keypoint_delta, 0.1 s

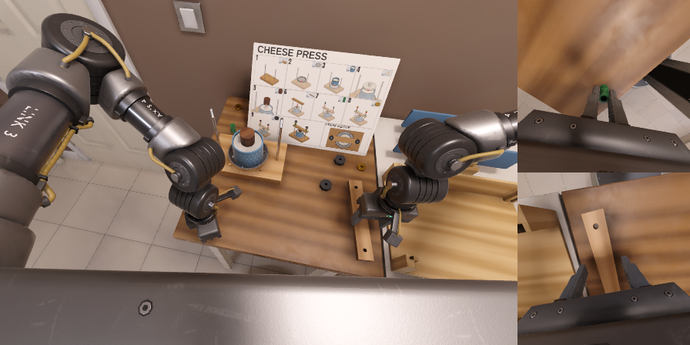R 290 576 199, 0 100 0, -99 0 10, 62. L -128 612 193, 0 100 0, 32 0 -95, 16. Base. Camera 640, 0 85 52, 100 0 0

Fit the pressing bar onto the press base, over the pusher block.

R500517501496500501505500500 L500500500498500507502500493 B500500500
